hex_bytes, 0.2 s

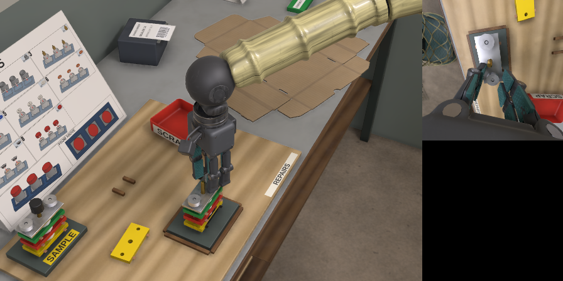R -7 854 831, 0 100 0, -59 0 81, 35. Camera 1774, -1 68 74, 100 1 0

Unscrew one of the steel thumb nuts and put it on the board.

800800800800800800E5E
